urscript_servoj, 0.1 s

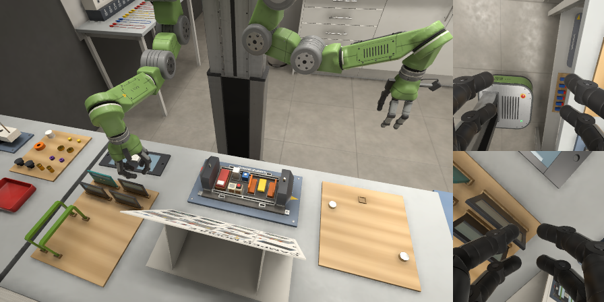R joints -2 -11 72 44 131 133 0, 518 -179 136, 0 0 -100, -69 73 0, 16, tips 19 -16 147, 18 16 146, -18 16 146, -18 -16 146. L joints 80 -23 87 50 119 149 -139, 150 590 200, 0 0 -100, 100 5 0, 69, tips 18 43 147, 18 -42 146, -18 -42 147, -18 42 146. Torso joints 823. Base. Camera 909 287 776, -63 -23 -74, -28 96 -6
servoj([-0.0385, -0.1885, 1.2534, 0.7679, 2.2937, 2.3179, -0.0009]) # right
rq_move(222) # right
set_thumb([0.019, -0.016, 0.147]) # right
set_index([0.018, 0.016, 0.146]) # right
set_middle([-0.018, 0.016, 0.146]) # right
set_ring([-0.018, -0.016, 0.146]) # right
servoj([1.4011, -0.3949, 1.5118, 0.8655, 2.0764, 2.6080, -2.4215]) # left
rq_move(116) # left
set_thumb([0.018, 0.043, 0.147]) # left
set_index([0.018, -0.042, 0.146]) # left
set_middle([-0.018, -0.042, 0.147]) # left
set_ring([-0.018, 0.042, 0.146]) # left
set_torso([0.823])
set_base([0.000, 0.000, 0.0000])

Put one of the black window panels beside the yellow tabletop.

servoj([-0.0094, -0.0964, 1.2224, 0.6789, 2.3219, 2.2732, -0.2014]) # right
set_index([0.018, 0.017, 0.146]) # right
set_middle([-0.018, 0.016, 0.147]) # right
set_ring([-0.018, -0.016, 0.147]) # right
rq_move(114) # left
set_index([0.018, -0.043, 0.146]) # left
set_middle([-0.018, -0.043, 0.147]) # left
set_ring([-0.018, 0.043, 0.146]) # left
set_base([0.000, 0.000, -0.0003])
